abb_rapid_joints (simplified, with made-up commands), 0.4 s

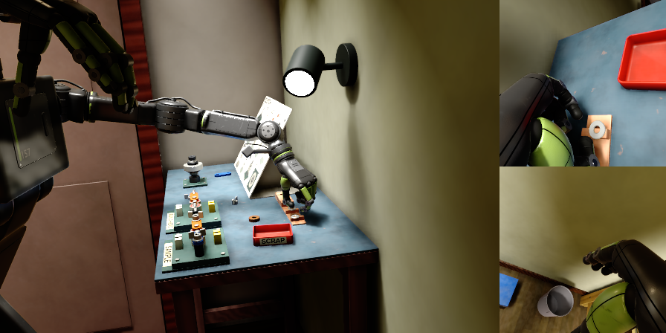R joints 130 75 -88 83 -90 95 -172, 441 -488 417, -1 0 -100, 100 0 -1, 96, tips 15 -12 123, 21 106 124, 4 106 125, -13 107 122, -28 104 102. L joints 76 20 -85 34 108 -49 -44, 683 166 29, 0 0 -100, -68 73 0, 12, tips 17 -28 106, 17 -67 108, 6 -43 74, -10 -40 66, -21 -39 59. Torso joints 447. Base. Camera 663 -946 459, -8 96 -26, 99 7 -8
T_ROB_R: MoveAbsJ [129.7,75.3,-88.0,83.0,-89.9,95.1,-172.3], v10, fine, tool0;
T_ROB_R: g_MoveTo 96.0;
T_ROB_R: Set_thumb [14.9,-12.0,123.1];
T_ROB_R: Set_index [21.1,105.6,124.2];
T_ROB_R: Set_middle [3.9,106.3,125.3];
T_ROB_R: Set_ring [-12.5,106.7,121.6];
T_ROB_R: Set_little [-28.2,104.4,102.2];
T_ROB_L: MoveAbsJ [76.1,19.7,-85.3,34.2,107.8,-49.4,-43.8], v10, fine, tool0;
T_ROB_L: g_MoveTo 11.8;
T_ROB_L: Set_thumb [17.2,-28.2,106.0];
T_ROB_L: Set_index [17.4,-66.5,107.8];
T_ROB_L: Set_middle [6.3,-43.5,73.9];
T_ROB_L: Set_ring [-9.7,-40.0,66.0];
T_ROB_L: Set_little [-21.5,-39.1,59.5];
Set_torso [446.8];
Set_base [0.0,0.0,0.0];

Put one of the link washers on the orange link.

T_ROB_L: MoveAbsJ [74.5,20.2,-85.3,35.8,107.0,-47.7,-43.1], v50, fine, tool0;
T_ROB_L: g_MoveTo 11.5;
T_ROB_L: Set_thumb [17.3,-28.6,106.0];
T_ROB_L: Set_middle [6.3,-43.7,73.3];
T_ROB_L: Set_ring [-9.6,-40.4,65.3];
T_ROB_L: Set_little [-21.4,-39.7,58.8];
Set_base [-0.1,-0.1,0.0];
